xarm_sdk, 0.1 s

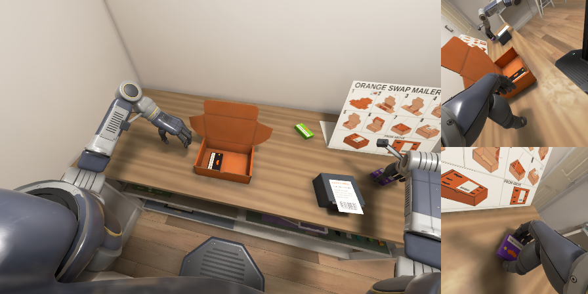R 523 -573 37, 1 -2 -100, 61 -79 2, 53, tips 16 10 124, 21 79 125, 4 78 125, -13 77 121, -27 75 110. L 459 269 115, 0 -3 -100, 1 100 -3, 70, tips 15 -4 124, 21 -89 125, 3 -90 126, -13 -90 122, -27 -90 109. Base. Head 12 53. Camera 107 14 615, 59 12 -80, 20 -98 0
right.set_servo_cartesian([523.0, -572.6, 37.1, 178.6, 0.2, 37.8])
right.set_gripper_position(470)
right.move_thumb(15.7, 10.2, 124.4)
right.move_index(21.2, 78.7, 125.1)
right.move_middle(4.1, 78.0, 125.2)
right.move_ring(-12.8, 77.2, 121.4)
right.move_little(-27.4, 75.3, 109.6)
left.set_servo_cartesian([459.2, 269.2, 115.3, -178.4, 0.0, 179.6])
left.set_gripper_position(624)
left.move_thumb(14.7, -3.9, 124.3)
left.move_index(21.1, -89.1, 125.4)
left.move_middle(3.5, -89.7, 125.7)
left.move_ring(-12.6, -90.0, 121.8)
left.move_little(-27.1, -89.7, 109.0)
base.move(0.0, 0.0, 0.0)
head.move(11.6, 52.8)

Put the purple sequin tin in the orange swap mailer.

right.set_servo_cartesian([521.8, -567.3, 76.2, 178.5, 0.2, 37.8])
right.set_gripper_position(335)
right.move_thumb(15.4, 28.9, 122.2)
right.move_index(21.1, 67.7, 124.1)
right.move_middle(3.7, 70.1, 124.3)
right.move_ring(-12.7, 74.9, 120.8)
right.move_little(-27.4, 72.9, 109.6)
left.set_servo_cartesian([458.9, 269.4, 115.3, -178.3, 0.0, 179.6])
left.set_gripper_position(626)
left.move_thumb(14.7, -3.6, 124.3)
left.move_index(21.0, -88.9, 125.4)
left.move_middle(3.5, -89.8, 125.7)
left.move_ring(-12.5, -89.5, 121.7)
left.move_little(-27.5, -91.2, 108.5)
base.move(-0.1, 0.0, 0.0)
